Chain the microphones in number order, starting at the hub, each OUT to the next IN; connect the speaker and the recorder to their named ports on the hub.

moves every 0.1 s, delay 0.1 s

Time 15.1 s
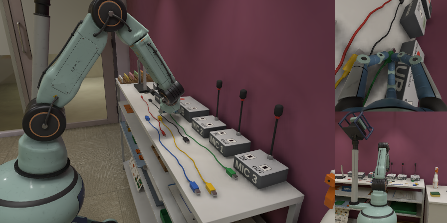C521 R504598524498557582586459531011t500485646i508505643m486509646e456496450

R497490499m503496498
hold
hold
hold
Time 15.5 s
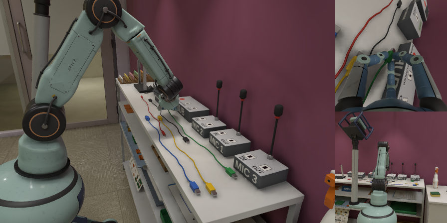C521 R503595524498557582586459531014t500484646i510506644m485508646e452493448

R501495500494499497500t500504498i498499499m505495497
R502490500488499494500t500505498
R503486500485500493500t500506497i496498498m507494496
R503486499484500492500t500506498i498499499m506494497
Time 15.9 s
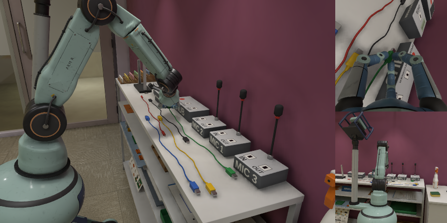C521 R503592523500567575583458537012t500485646i509505644m485508646e449491448

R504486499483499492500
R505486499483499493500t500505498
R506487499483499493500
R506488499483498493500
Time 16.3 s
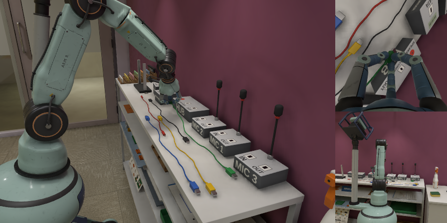C521 R506586522508583556578460548011t500485646i508504643m485509646e441487447

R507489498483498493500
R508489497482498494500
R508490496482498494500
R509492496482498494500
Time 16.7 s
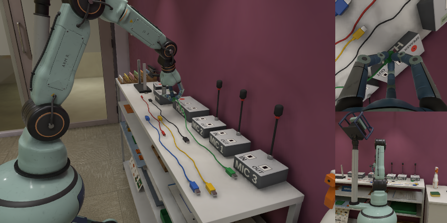C521 R509582521515593533573467560011t500485646i508504643m485509646e439487449

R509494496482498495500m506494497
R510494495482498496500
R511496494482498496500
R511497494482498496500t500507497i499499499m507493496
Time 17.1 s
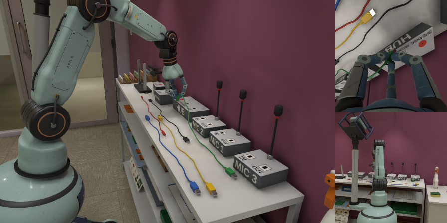C521 R513579518521597508569479569011t500485646i508504643m486509646e442489454

R511498495482497496500t500508496i497498498m509492495
R511499495482497497500t500509495i496497497m511491494
R511500495482498498500t500510495i495497497m512490493
R511500495481498498500t500508496i498499499m509490494
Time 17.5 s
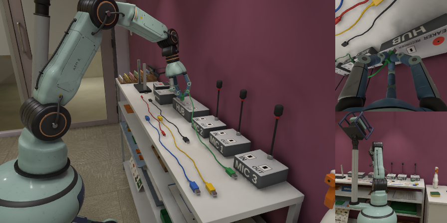C521 R518578514525595483566496575007t500486646i505502641m487510646e446494462

R512501495481498498500t500509495i497499499m510488493
R512501496482498498500t500511495i496498498m512487492
R514502496484499499500t500511494
R516502497488499499500
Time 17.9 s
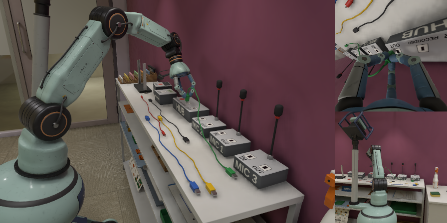C521 R524578512528587459564515576006t500486646i504502641m487510646e451502472

R517503500493499499500t500510495i498500499m510488493
R515504503t500508497i500501501m507489495
R510503503
R505501501t500508496
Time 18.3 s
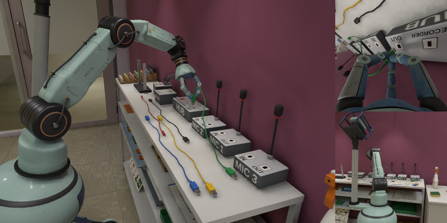C521 R530579512529583451563522574007t500486646i504502641m487509646e456510478

Rt500507496i502502501m505491496
Rt500506497i504502502m503493497
hold
Rm504492497
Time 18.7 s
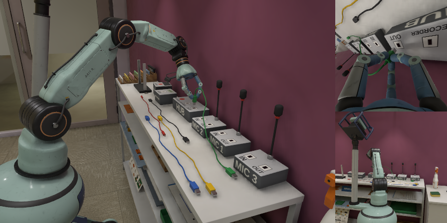C521 R531579512529583452563521574009t500486646i506504643m486509646e457511478

hold
hold
R500506503497503498500
R500511505494506496500
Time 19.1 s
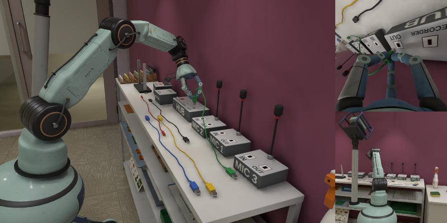C521 R531579512529582451564521574011t500486646i507505643m485509646e457511478

R500510505495505496500
R500507503497502498500
R500505501
R500505500
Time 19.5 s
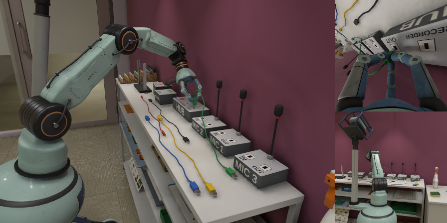C521 R531583513529578444569523569011t500486646i507505643m485509646e458516483

R500505500t500505498m506493497
R500506500
R500506500
R500506500t500506497i499499499m507493496
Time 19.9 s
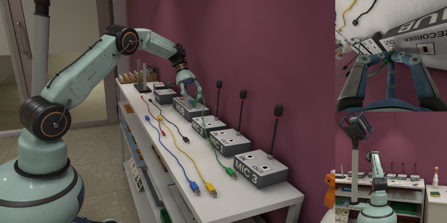C521 R531585513530577444569523569011t500485646i507505643m485509647e459517483

Rt500507496i498498498m508492495
R500503500t500508496i496498497m510491494
Rt500509496i496497498m511490494
Rt500510495i495497497m513490492
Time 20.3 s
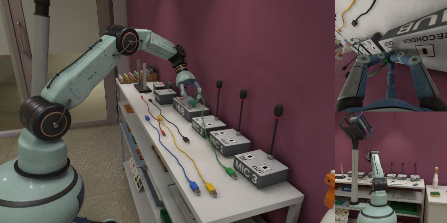C521 R531586513530577444569523569008t500486645i505503641m486508646e459517483

Rt500512494i495497497m514489491
hold
hold
Rt500510496i497499499m511490494
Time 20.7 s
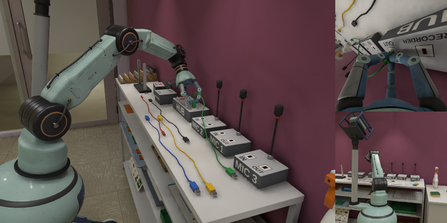C521 R531586513530577444569523569007t500486645i504502641m486509646e459517484

R500501499t500506498i499500500m507493497
Rt500502499m502498499
R501501500t500499500i501500500m499500500
Rt500497500i503501500m498501500
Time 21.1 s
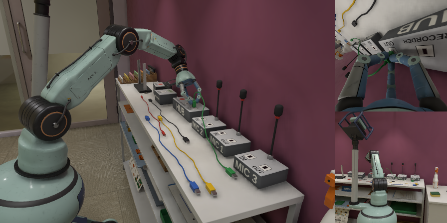C521 R531586513530577444569523569008t500485646i504502641m485509646e459517483

Rt500496499i505502500m497502499
Ri504502500
Rt500498500i504503501
Rt500498501i507505503m499500501
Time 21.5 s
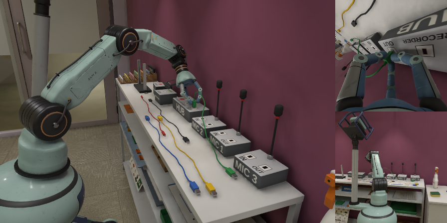C521 R531586513530578444569523569016t500481645i508504641m483511645e459517483

Rt500498501i508505504m499500501
Rt500498501i508505504
R500499500
Ri504502501
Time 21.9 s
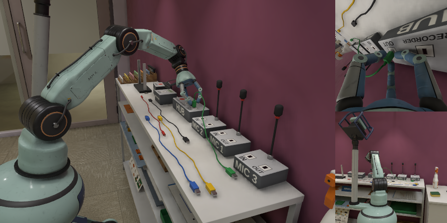C521 R531586513530578444569523569024t500479646i516509645m482511646e459517483

R500498500i502501501
R500497499504497503500m499500500
R501496498507493506500
R501495497509491508500
